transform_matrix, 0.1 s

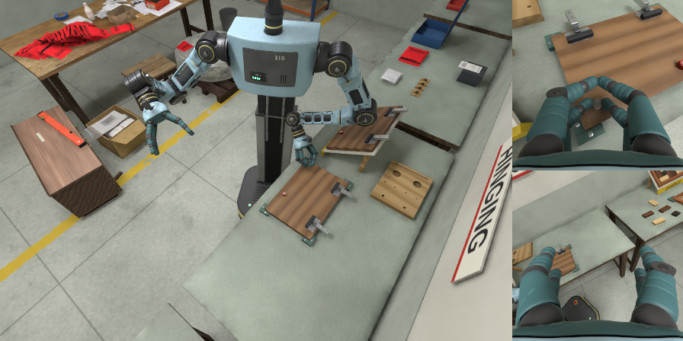R 467 -258 415, 58 63 -51, 62 -75 -22, 112, tips 19 -66 131, 19 66 131, -19 66 131, -19 -66 131. L 191 209 54, 60 48 -64, 63 -78 0, 0, tips 19 7 130, 19 -6 130, -19 -15 131, -19 13 131. Base. Camera 983 154 1067, -56 -15 -81, -21 98 -3
right matrix: 0.522 0.623 0.583 0.467 0.192 -0.752 0.631 -0.258 0.831 -0.217 -0.512 0.415; gripper: 0.112; thumb: 0.019 -0.066 0.131; index: 0.019 0.066 0.131; middle: -0.019 0.066 0.131; ring: -0.019 -0.066 0.131
left matrix: 0.503 0.626 0.596 0.191 0.404 -0.780 0.478 0.209 0.765 0.000 -0.645 0.054; gripper: 0.000; thumb: 0.019 0.007 0.130; index: 0.019 -0.006 0.130; middle: -0.019 -0.015 0.131; ring: -0.019 0.013 0.131
base: 0.000 0.000 0.000

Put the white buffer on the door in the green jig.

left matrix: 0.508 0.626 0.592 0.191 0.398 -0.780 0.483 0.209 0.764 -0.010 -0.645 0.047; thumb: 0.019 0.006 0.130; index: 0.019 -0.004 0.129; middle: -0.019 -0.009 0.129; ring: -0.019 0.008 0.130
